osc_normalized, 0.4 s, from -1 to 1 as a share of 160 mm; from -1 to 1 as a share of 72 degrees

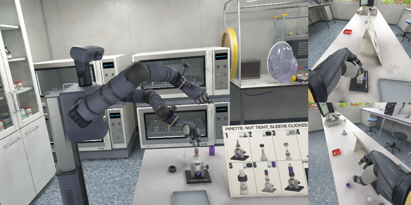R 655 -102 1244, 47 33 -82, 57 -82 0, 26, tips 15 18 124, 16 75 125, 6 43 75, -10 40 66, -22 39 60. L 569 -239 1079, 16 -60 -78, -96 -27 0, 0, tips 15 -37 124, 16 -57 125, 7 -44 74, -10 -40 66, -21 -39 59. Base. Camera 326 -1211 1554, 6 97 -25, 99 -9 -8

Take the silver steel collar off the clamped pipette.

[0.000, 0.000, 0.000, 0.000, 0.000, 0.000, 0.45, 0.000, 0.000, 0.000, 0.000, 0.000, 0.000, 0.000, 0.000, 0.000, 0.000, 0.000, 0.000, 0.000, 0.000, 0.000, 0.000, 0.000, 0.000, 0.000, 0.000, 0.000, 0.87, 0.003, 0.070, 0.000, -0.003, -0.064, 0.001, 0.000, 0.000, 0.000, 0.000, 0.000, 0.000, 0.000, 0.000, 0.000, 0.000, 0.000, 0.000]
